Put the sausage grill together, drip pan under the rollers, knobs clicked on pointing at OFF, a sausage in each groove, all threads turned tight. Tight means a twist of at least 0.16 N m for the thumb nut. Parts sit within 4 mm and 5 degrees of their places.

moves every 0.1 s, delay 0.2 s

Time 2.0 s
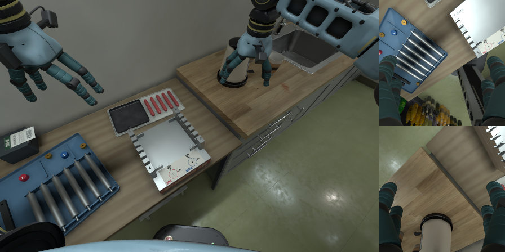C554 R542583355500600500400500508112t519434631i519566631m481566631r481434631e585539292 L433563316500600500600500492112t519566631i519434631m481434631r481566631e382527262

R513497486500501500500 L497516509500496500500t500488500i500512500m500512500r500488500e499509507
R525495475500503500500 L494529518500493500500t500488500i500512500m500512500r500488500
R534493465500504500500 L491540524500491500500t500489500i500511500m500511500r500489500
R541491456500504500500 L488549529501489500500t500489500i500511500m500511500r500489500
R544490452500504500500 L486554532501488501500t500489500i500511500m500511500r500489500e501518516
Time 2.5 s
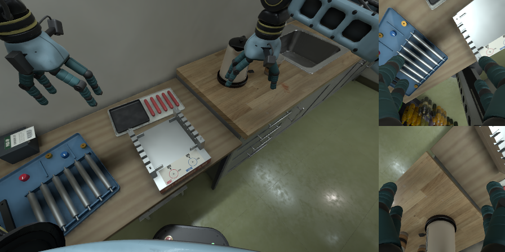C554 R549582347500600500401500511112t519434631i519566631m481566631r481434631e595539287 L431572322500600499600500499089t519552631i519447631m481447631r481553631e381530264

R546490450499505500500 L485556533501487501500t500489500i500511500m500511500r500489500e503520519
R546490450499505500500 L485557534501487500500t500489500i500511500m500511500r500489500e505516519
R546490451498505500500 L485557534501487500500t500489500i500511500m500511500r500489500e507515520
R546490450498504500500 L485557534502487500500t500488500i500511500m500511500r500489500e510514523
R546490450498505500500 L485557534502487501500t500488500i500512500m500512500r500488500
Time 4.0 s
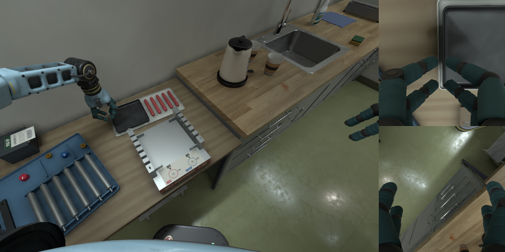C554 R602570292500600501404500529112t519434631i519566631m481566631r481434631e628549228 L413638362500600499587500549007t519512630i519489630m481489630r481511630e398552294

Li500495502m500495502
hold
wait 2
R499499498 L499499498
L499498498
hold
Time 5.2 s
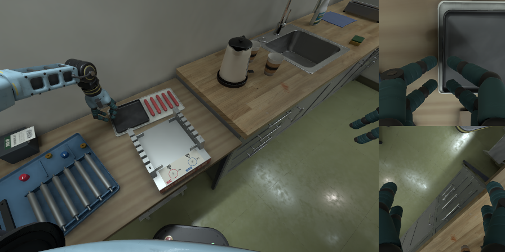C554 R602570291500600500404500529112t519434631i519566631m481566631r481434631e628550228 L413638363500600500587500549012t519514631i519486631m481486631r481514631e399553294

L500519501
L500519500
L500517499
L500510499
L500505499
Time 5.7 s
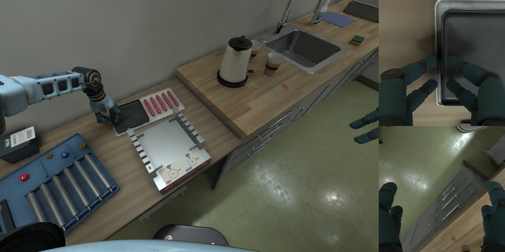C554 R602570291500600500404500529112t519434631i519566631m481566631r481434631e628550227 L413647363500600500587500549012t519514631i519486631m481486631r481514631e402557296

hold
Lt500496500i500505500m500505500r500496500
hold
Lt500496500i500499500m500499500
Lt500496500i500498500m500498500r500496500
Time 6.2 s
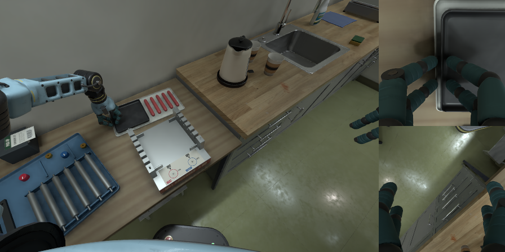C554 R602570291500600500404500529112t519434631i519566631m481566631r481434631e628550228 L413648364500600500587500549007t519511631i519488631m481488631r481512631e402558296

Lt500496501r500496501
Lt500496500r500496500
Lt500496500r500496500
Lt500493496i500513495m500513495r500489495
Lt500483490i500529485m500529485r500475484
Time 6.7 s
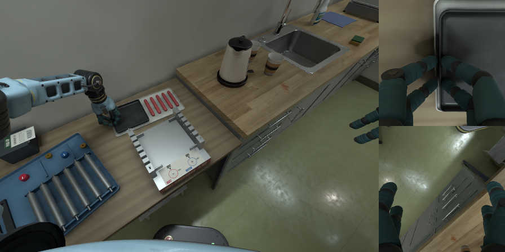C554 R602570291500600500404500529112t519434631i519566631m481566631r481434631e628550228 L413648364500600500587500549003t519505631i519486631m481486631r481506631e402558296

Lt500475482i500540471m500540471r500464470
Lt500473480i500541467m500541467r500462466
hold
Lr500463466
Lt500474481
L500499499
L500494499501500498500
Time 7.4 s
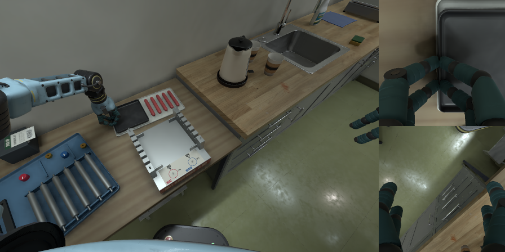C554 R602570291500600500404500529112t519434631i519566631m481566631r481434631e628550228 L413648363500600500587500549000t519502629i519491630m481491630r481503629e402558296

L499489499503500496500
L499481499504500493500
L498476498505500492500e483486487
L499476498505500492500
L499481498504501493500
L500489499
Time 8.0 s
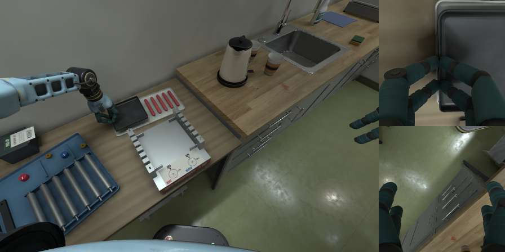C554 R602570291500600500404500529112t519434631i519566631m481566631r481434631e628550227 L413642363507600505587491549000t519502629i519491630m481491630r481503629e396554292

L500494499
hold
hold
hold
L505493496500496500500
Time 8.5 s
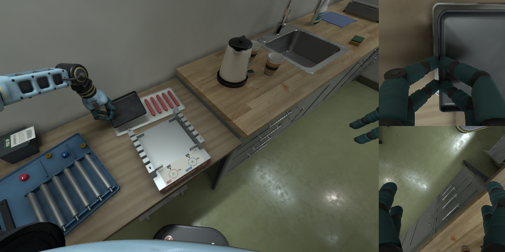C554 R602570291500600500404500529112t519434631i519566631m481566631r481434631e628550227 L413638363512599507587486548000t519502629i519491630m481491630r481503629e394553290

L511486492500491500500
L522475485500483500500
L531466479500477501500
L539461474499472501500
L544462471499470501500
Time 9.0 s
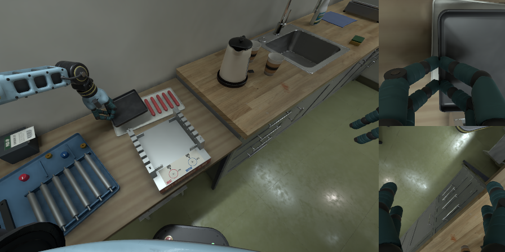C554 R602570291500600500404500529112t519434631i519566631m481566631r481434631e628550227 L418633360510599508580487559000t519502629i519491630m481491630r481503629e391548287

L546465470498469501500e498488496
L548470469498469501500
L550475468498468500500
L552480466498468500500
L554485465498468500500
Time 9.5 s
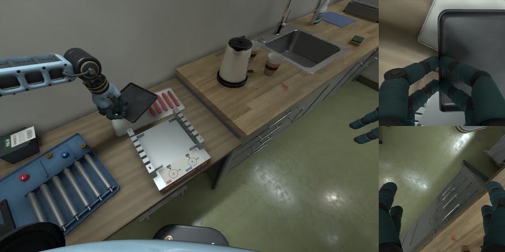C554 R602571291500600500404500529112t519434631i519566631m481566631r481434631e628550228 L437618348504599510546489588000t519502629i519491630m481491630r481503629e390542285

L556491464498468500500
L557495463498469500500e530486523
L558498462497469500500
L557501462497469499500
L556505463498468499500
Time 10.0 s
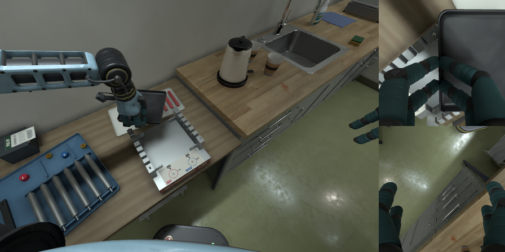C554 R602571291501600500404500529112t519434631i519566631m481566631r481434631e628550228 L459613335499600509504491600000t519502629i519491630m481491630r481503629e397538290

L551512467498469499500
L544519472498472499500
L532522478498478499500
L521519485499484499500t500475482i500540466e523505510
L510512492500491499500
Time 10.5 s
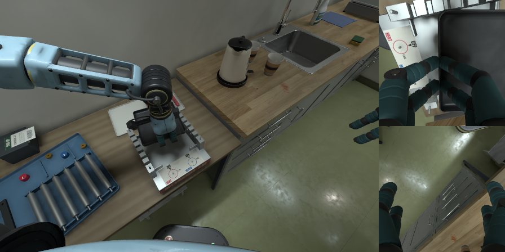C554 R602571291500600500404500529112t519434631i519566631m481566631r481434631e627550228 L483618319496600504455495589000t519502629i519491630m481491630r481503629e417536302

L504505496500496499500
hold
L499500499
hold
hold
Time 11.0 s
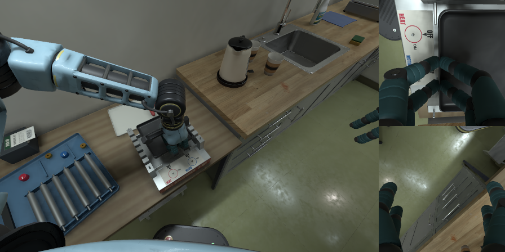C554 R602570291500600500404500529112t519434631i519566631m481566631r481434631e627549228 L488622316496600502445496584000t519503629i519491630m481491630r481503629e420536303

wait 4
L498504499499500498500
L498509498497500496500
L497515498495500494500
L497518498494500493500
L496519501
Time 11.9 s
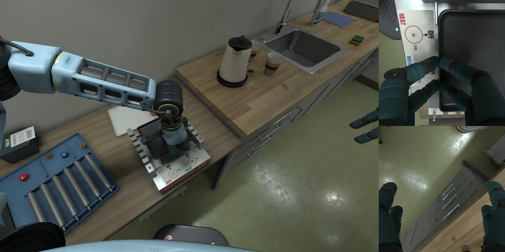C554 R602570291500600500404500529112t519434631i519566631m481566631r481434631e627549228 L487625316500600499445501584000t519502629i519491630m481491630r481503629e418539303

L496520502498500497500
L497519502
L498517500
L499515499
L499513499500500500500t500481488i500533477m500533477r500470477
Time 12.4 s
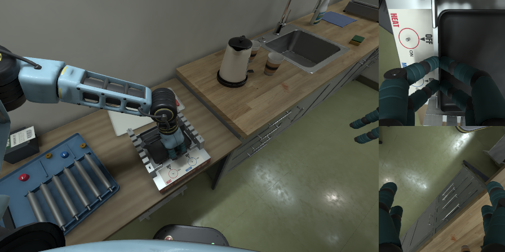C554 R602570291500600500404500529112t519434631i519566631m481566631r481434631e627550228 L486633316505600495446507584000t519502629i519491630m481491630r481503629e416545304

L499509499t500493497i500513494m500512494r500488494
L499505499t500501500i500499500m500499500r500501500
Lt500503500i500497500m500497500r500503500
Lt500504500i500496500m500496500r500504500
hold
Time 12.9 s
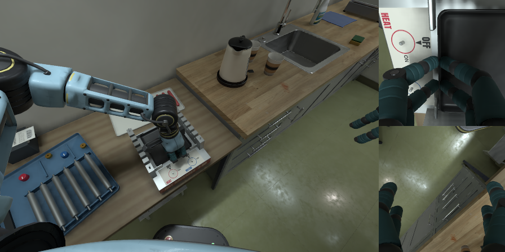C554 R602570291500600500404500529112t519434631i519566631m481566631r481434631e627549228 L486637316505600495445507584000t519505630i519488631m481488631r481505630e417547304

Lt500503500i500499500m500499500r500503500
Lt500505501i500502500m500501500r500505501
Lt500505501i500501500r500505501
Lt500504501r500504501
Lm500500501
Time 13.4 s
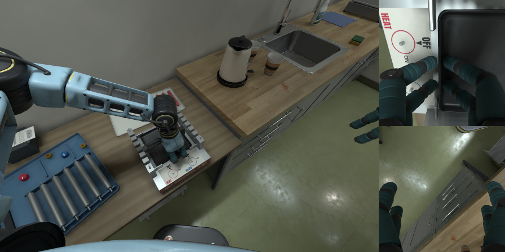C554 R602570291500600500404500529112t519434631i519566631m481566631r481434631e627550228 L487637316505600495446507584007t519511630i519487630m481487630r481510630e417547304

Lt500502500
Lt500502500r500501500
Lt500502501
L499498499
L499491499
L498483500
L490475502501503500500
L479471504501508501500t500505500i500494501m500494500r500506501
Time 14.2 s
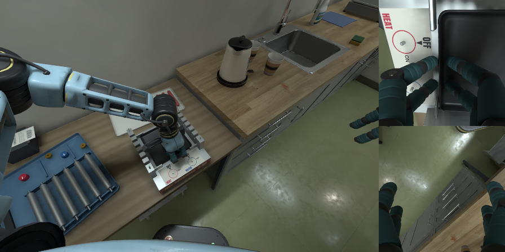C554 R602570291500600500404500529112t519434631i519566631m481566631r481434631e627550228 L486636316505600495446507584011t519514631i519487630m481487631r481513631e417546304

L464466507502513501500t500508500i500491501m500491500r500509501
L453464508503517502500r500508500e460482475
L444466506504520502500i500495500e456483468
L439472501504522502500
L436482493504522502500
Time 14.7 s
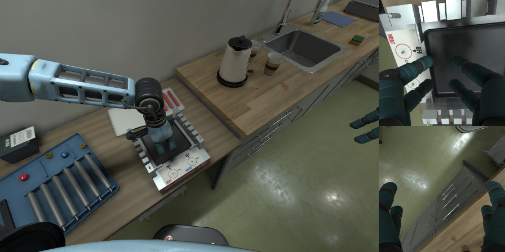C554 R602570291500600500404500529112t519434631i519566631m481566631r481434631e627549228 L474622319503600497460504591026t519521631i519479631m481479631r481520631e402539295

L434493485504522502500
L435503478504521502500e450526439
L437510473504521502500e456533432
R499499499 L439514470504521501500e464538425
L440515468504521501500e472539416
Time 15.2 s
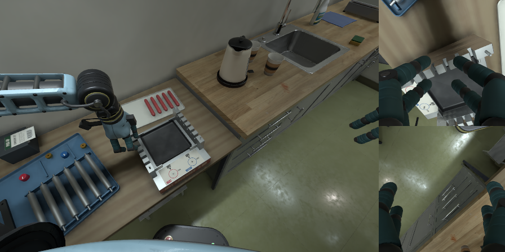C554 R602571291500600500404500529112t519434631i519566631m481566631r481434631e628550228 L446617315502600504491497600028t519522631i519478631m481478631r481522631e380545270

L441516466504520501500e484537409
L441517464504520501500
L442518462504520501500
L444518460504520501500
L445519458504520500500e527508417
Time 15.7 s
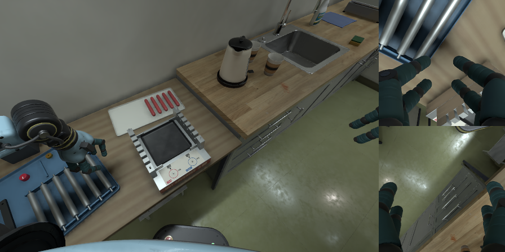C554 R602570291500600500404500529112t519434631i519566631m481566631r481434631e628550228 L421624301505599509522490597028t519522631i519478631m481478631r481522631e374561231

L447519457503520500500e530500428
L448520456503520500500e530489440
L449520457503520499500e523472457
L450519459504519499500e516462472
L453517462503518499500e509459486
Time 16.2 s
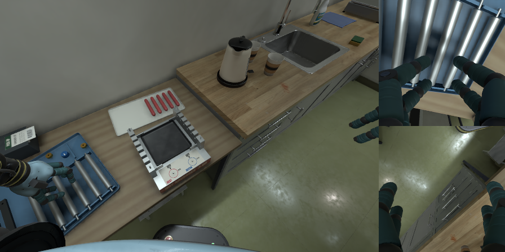C554 R602570292500600500404500529112t519434631i519566631m481566631r481434631e628549229 L397632284509599513550484585028t519522631i519478631m481478631r481522631e386559201

L463513469503514500500e504465497
L473509478502510500500e500474503
L485505488501506500500
hold
hold
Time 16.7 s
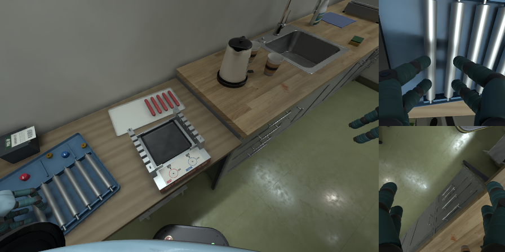C554 R602570292500600500404500529112t519434631i519566631m481566631r481434631e628549229 L381638270515598515567479571028t519522631i519478631m481478631r481522631e388545198

hold
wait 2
L501500500
hold
L501500500
L501500500
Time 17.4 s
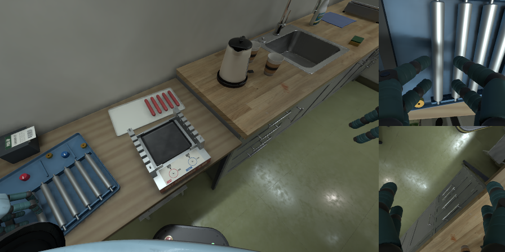C554 R602570292500600500404500529112t519434631i519566631m481566631r481434631e628550228 L380639269515598515568479570028t519522631i519478631m481478631r481522631e388545198

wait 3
L500506500t500499500i500501500m500501500r500499500e496496506
L499512500e492493512
L499517500e491495513
L499518500
L500517499
